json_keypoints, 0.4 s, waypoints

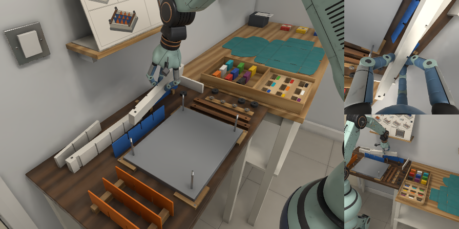R 555 -120 141, 27 2 -96, 96 5 27, 17, tips 0 -24 146, 10 8 142, -9 9 142. Base. Camera 115 436 554, 46 -65 -61, -82 -57 -2
{"arm": {"points": [522.9, -122.4, 256.7, 536.9, -121.0, 136.1, 572.5, -119.2, 146.0], "thumb": [0.0, -24.4, 146.1], "index": [9.8, 8.1, 142.3], "middle": [-8.9, 8.6, 142.0]}, "base": [0.0, 0.0, 0.000]}

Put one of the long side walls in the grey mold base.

{"arm": {"points": [435.4, -95.1, 268.0, 443.4, -93.3, 147.7, 465.4, -92.7, 151.3], "thumb": [0.0, -7.4, 138.1], "index": [6.9, -1.6, 138.4], "middle": [-8.9, -2.5, 139.0]}, "base": [-0.3, -0.1, 0.000]}
